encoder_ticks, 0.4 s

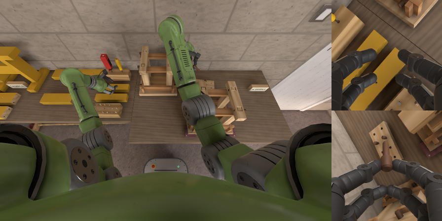R joints -20 21 59 42 27 -150 -76, 619 -138 336, 24 -47 -85, -72 50 -48, 10, tips 18 -13 147, 18 14 147, -18 6 143, -18 -7 143. L joints 29 -14 76 44 60 -103 43, 582 341 200, 50 -25 -83, -73 -63 -25, 27, tips 19 21 147, 18 -21 147, -18 -21 147, -18 21 147. Torso joints 786. Base. Head 0 63. Camera 97 2 812, 45 0 -89, 0 -100 0
1816,2283,2721,2528,2354,340,1185,10,18,-13,147,18,14,147,-18,6,143,-18,-7,143,2375,1886,2915,2548,2729,873,2540,27,19,21,147,18,-21,147,-18,-21,147,-18,21,147,786,0,0,2048,2048,2765

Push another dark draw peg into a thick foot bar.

1667,2186,2635,2539,2125,307,1158,0,18,-3,143,18,-1,141,-18,1,141,-18,-2,141,2375,1886,2915,2548,2729,873,2540,27,19,22,147,18,-20,147,-18,-21,147,-18,20,146,786,0,0,2048,2048,2765
